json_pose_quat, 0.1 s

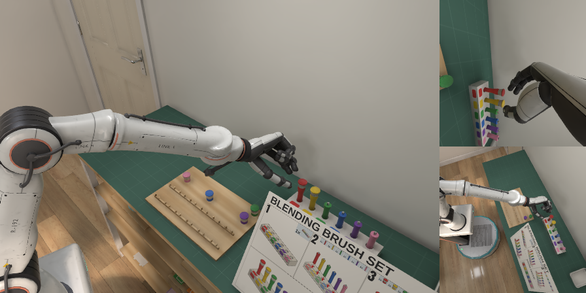R 822 -54 180, 50 -57 -65, 76 65 2, 45, tips 21 33 176, 34 100 178, 9 100 177, -14 57 94, -30 55 84. Camera 307 -573 856, 37 69 -62, 86 -50 -4
{"arm": {"position": [0.822, -0.054, 0.180], "rotation": [0.382, 0.387, 0.823, -0.165], "gripper": 0.045, "thumb": [0.021, 0.033, 0.176], "index": [0.034, 0.100, 0.178], "middle": [0.009, 0.100, 0.177], "ring": [-0.014, 0.057, 0.094], "little": [-0.030, 0.055, 0.084]}}

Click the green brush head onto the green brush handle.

{"arm": {"position": [0.797, -0.046, 0.161], "rotation": [0.388, 0.327, 0.850, -0.140], "ring": [-0.014, 0.057, 0.093], "little": [-0.030, 0.056, 0.084]}}
